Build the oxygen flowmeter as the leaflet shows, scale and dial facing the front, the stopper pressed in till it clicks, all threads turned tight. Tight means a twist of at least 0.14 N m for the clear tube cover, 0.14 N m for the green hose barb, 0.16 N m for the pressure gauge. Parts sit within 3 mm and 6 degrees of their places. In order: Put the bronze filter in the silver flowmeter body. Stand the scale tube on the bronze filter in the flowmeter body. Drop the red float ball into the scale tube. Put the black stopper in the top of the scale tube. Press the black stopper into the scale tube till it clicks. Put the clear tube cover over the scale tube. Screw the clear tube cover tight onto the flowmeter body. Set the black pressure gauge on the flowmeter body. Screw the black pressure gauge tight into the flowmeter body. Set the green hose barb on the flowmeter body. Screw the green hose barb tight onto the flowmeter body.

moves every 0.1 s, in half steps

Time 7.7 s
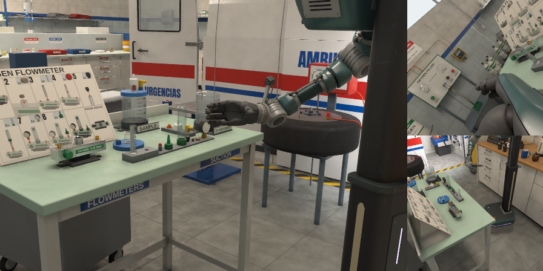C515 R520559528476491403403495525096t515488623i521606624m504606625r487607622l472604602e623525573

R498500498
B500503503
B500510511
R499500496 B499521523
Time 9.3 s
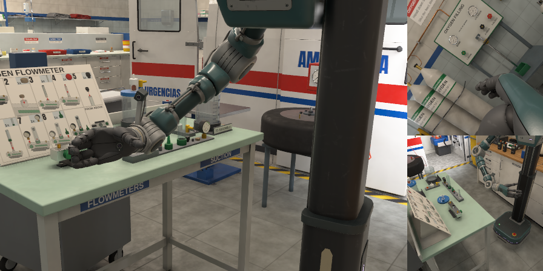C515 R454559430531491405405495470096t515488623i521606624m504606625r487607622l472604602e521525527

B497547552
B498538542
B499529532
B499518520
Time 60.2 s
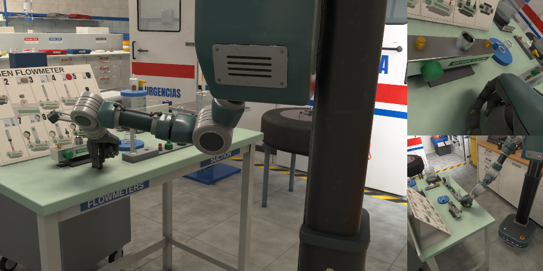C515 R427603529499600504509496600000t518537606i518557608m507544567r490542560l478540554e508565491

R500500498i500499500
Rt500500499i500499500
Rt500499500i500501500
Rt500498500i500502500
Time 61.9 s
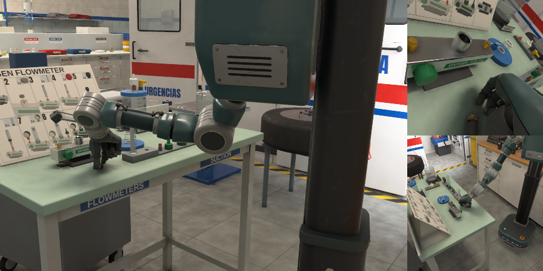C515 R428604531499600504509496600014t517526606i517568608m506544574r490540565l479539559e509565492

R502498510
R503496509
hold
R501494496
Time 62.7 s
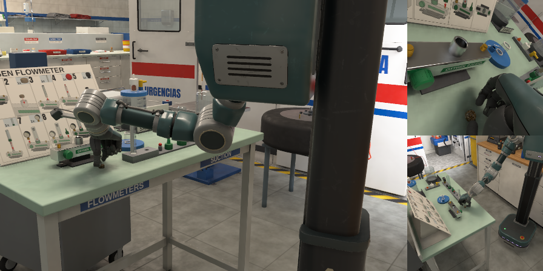C515 R428602532499600504509496600014t517526606i517568608m506544574r490540565l479539559e508565493

hold
R502502498502484500500
R502506500502468500500
R502508500500460500500
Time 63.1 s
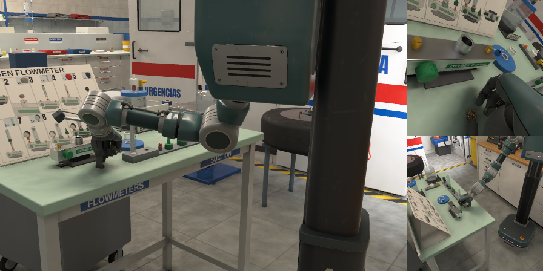C515 R428603532499600505495495600014t517526606i517568608m506544574r490540565l479539559e512565494

R502506500500462500500
R500512498500472500500e527494520
R501516496500486500500
R501512496500494500500
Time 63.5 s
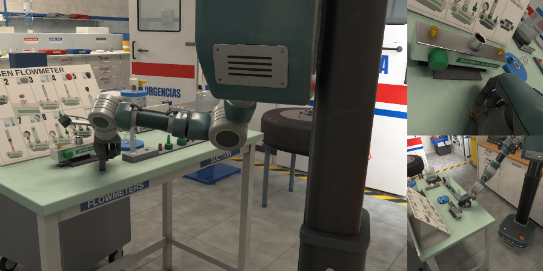C515 R428605532498600504479496598014t517526606i517568608m506544574r490540565l479539559e517564498

hold
Ri500501500
hold
R502502498t501499501
Rt501505501i500495500
Rt501505500
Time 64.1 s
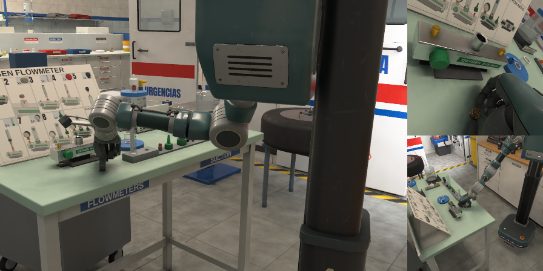C515 R428605532498600504478496597011t517528606i517566608m506544574r490540565l479539559e518564498

Ri501495500
Ri501495500
Ri500495500
Rt500501500i500495500
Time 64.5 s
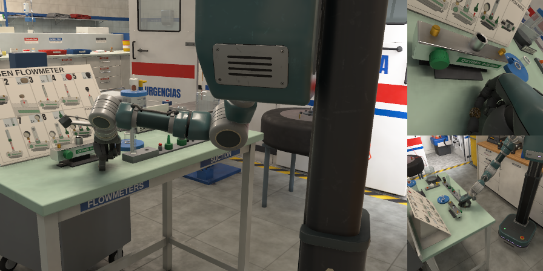C515 R428605532498600504478495597006t518531606i518561608m506544574r490540565l479539559e518564498

Rt500499500i500499499
Rt500501499i500499498m500500497r500501498l500500498
R503498496i500499499r500500497
R502488498t500503499i500496499m500500497l501500497
R500478500t500502500m500500497r500500497
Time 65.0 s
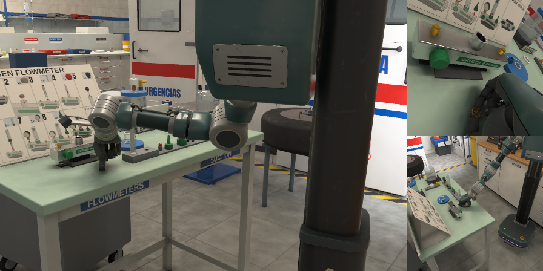C515 R428605532498600504478496597005t518532605i518561607m506544571r491540563l479539557e518564498

R498470500502496500500m500500497l501501498
R489458504500490500500m500500497r499501498l500501498
R477444515500486500500r499501498
R462434526500486500500l500501498
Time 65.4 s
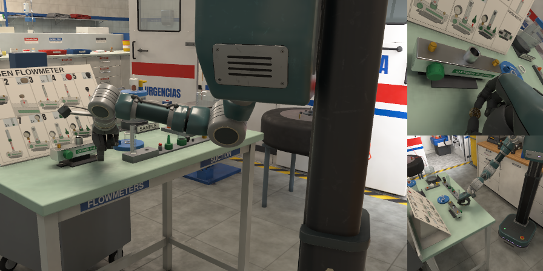C515 R426597534498600504473495596005t518532606i518561608m506544567r490541560l479540555e516562500

R450432533500486500500
R441436540500484500500
R437444541500484500500
R444466538500484500500
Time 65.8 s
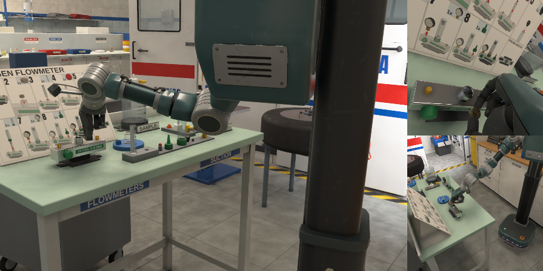C515 R414585542498600504463496593005t518532606i518561608m506544567r490541559l479541554e506555505

R458492526500484502500
R476508514502488502500
R491508505
hold
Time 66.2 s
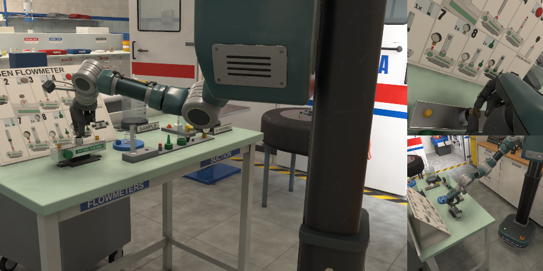C515 R408584546497600504455495589005t518532606i518561608m506544567r490541559l479541554e501552506

R502500498500500500500
hold
hold
R501504496
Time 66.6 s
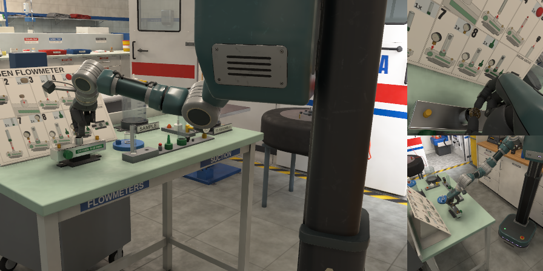C515 R408585546497600504455495589005t518532606i518561608m506544567r490541559l479541554e501552506

R501510496
R503508496498500498500e499496504
hold
R502498498500500500500
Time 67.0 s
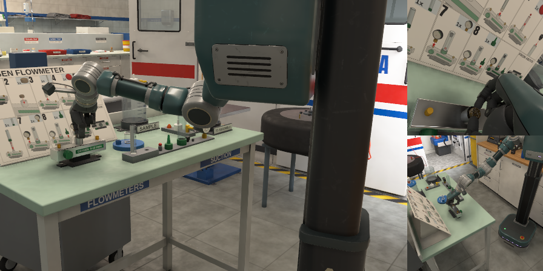C515 R408586546498600503455497589005t518532606i518561608m506544567r490541559l479541554e501552506

hold
hold
R501498496
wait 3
Ri500497499
Rt500501500i500499500
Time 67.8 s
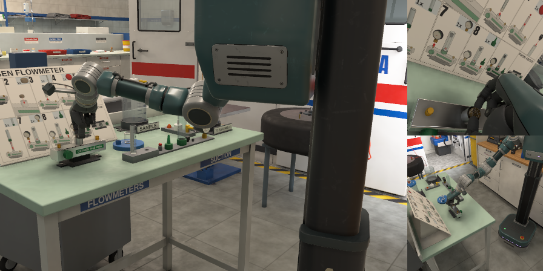C515 R408586546498600503455496589005t518532606i518561608m506544567r490541559l479541554e501552506

Rt500499500i500501500
Rt500498500
Rt500498500i500502500
Rt500497500i500503500
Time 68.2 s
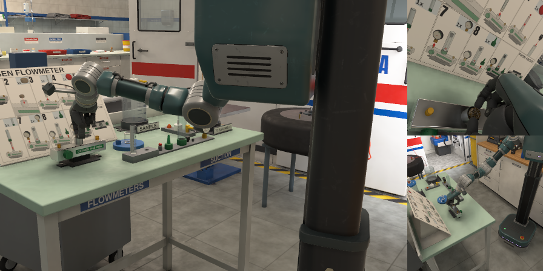C515 R408586546498600503455496589007t518530607i518562608m506544567r490541559l479541554e501552506

Rt500496500i500504500
Rt500498500i499504500m500500502r500500501l500499501
Rm500500504r500500502
Rm500500505l500500503
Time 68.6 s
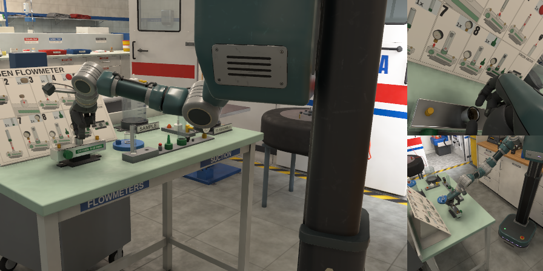C515 R408586546498600503455496589013t518527607i517567608m506544569r490541560l478540554e501552506

Rm500500505r500500502l500500503
Rr500500502
Rr500500502l500500502
Rr500500502
Rr500500502
